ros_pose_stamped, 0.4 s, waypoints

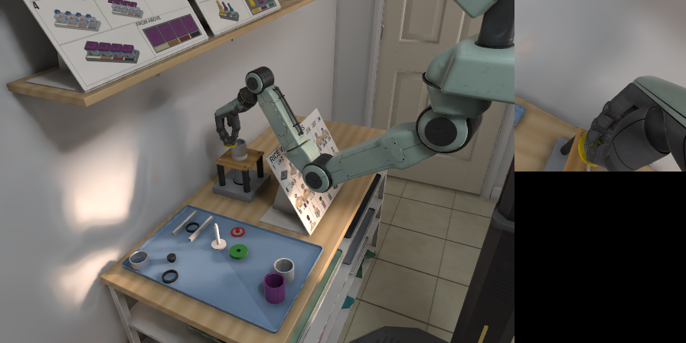R 757 2 251, 3 0 -100, 100 1 3, 3, tips 20 45 149, 31 65 150, 8 70 151, -13 51 69. Base. Camera -70 902 877, 53 -66 -53, -80 -59 -6
pose: {position: {x: 0.7575, y: 0.0019, z: 0.2511}, orientation: {x: 0.703, y: 0.711, z: 0.011, w: 0.010}}
gripper: {position: 0.0034}
thumb: {thumb_x: 0.0198, thumb_y: 0.0451, thumb_z: 0.1491}
index: {index_x: 0.0306, index_y: 0.0652, index_z: 0.1498}
middle: {middle_x: 0.0084, middle_y: 0.0701, middle_z: 0.1505}
ring: {ring_x: -0.0133, ring_y: 0.0511, ring_z: 0.0692}
base: {forward: 0.0000, left: 0.0000, turn_left: 0.000}

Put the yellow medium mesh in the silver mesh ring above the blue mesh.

pose: {position: {x: 0.7805, y: -0.0599, z: 0.2424}, orientation: {x: 0.688, y: 0.726, z: 0.000, w: 0.000}}
gripper: {position: 0.0000}
thumb: {thumb_x: 0.0191, thumb_y: 0.0522, thumb_z: 0.1470}
index: {index_x: 0.0302, index_y: 0.0637, index_z: 0.1493}
middle: {middle_x: 0.0081, middle_y: 0.0646, middle_z: 0.1484}
ring: {ring_x: -0.0133, ring_y: 0.0512, ring_z: 0.0692}
base: {forward: -0.0001, left: 0.0000, turn_left: 0.000}
